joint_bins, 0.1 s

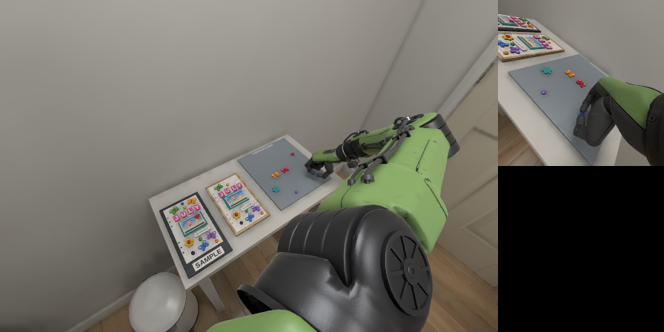R joints -55 79 53 46 83, 229 -642 27, -1 16 -99, 100 4 0, 1, tips 17 34 106, 18 57 108, 7 44 66, -10 41 59. Torso joints 736. Base. Head -51 48. Camera 99 -62 681, 42 -52 -75, -78 -63 0

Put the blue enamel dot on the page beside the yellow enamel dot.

128 135 128 139 132 0 128 128 128 128 128 128 128 128 128 128 128 128 128 128 128 128 128 128
